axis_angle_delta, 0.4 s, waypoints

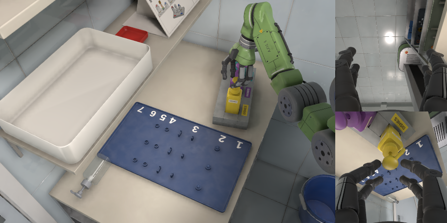R 441 -468 1064, 14 22 -97, -84 55 0, 36, tips 19 -26 147, 18 26 147, -18 25 146, -18 -24 146. L 468 359 1043, 0 0 -100, 0 -100 0, 126, tips 18 74 147, 18 -74 147, -18 -74 147, -18 74 147. Base. Camera 189 321 1873, 37 -52 -77, -86 -51 -7

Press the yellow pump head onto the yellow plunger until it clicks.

right position: -1.1 -2.0 3.2; rotation: 0.56 -0.37 -0.74 2.9; gripper: 6.3; thumb: 0.0 -1.6 0.0; index: 0.0 1.6 0.0; middle: 0.0 1.8 0.0; ring: 0.0 -1.8 0.0
left position: 0.0 0.0 0.0; rotation: -0.35 -0.94 0.00 0.1
base: 0.0 0.0 0.0
